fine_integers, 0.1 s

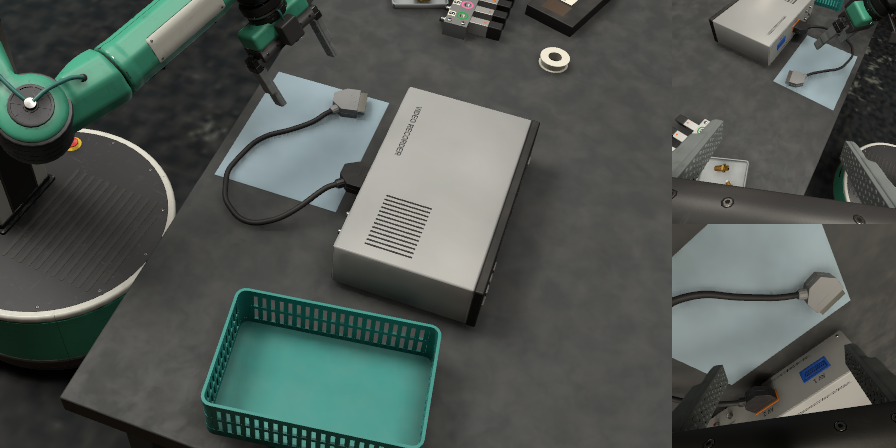R 640 17 129, 46 10 -88, 30 92 26, 110. L 570 409 303, 36 -67 -65, -90 -44 -4, 110. Camera 1109 -971 1096, -24 59 -78, 91 42 4
63964,1665,12907,4940,26328,2540,11000,56977,40931,30327,21283,-13614,10173,11000

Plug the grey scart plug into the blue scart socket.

64563,5729,10711,1956,26705,819,11000,56964,40925,30342,21280,-13624,10189,11000
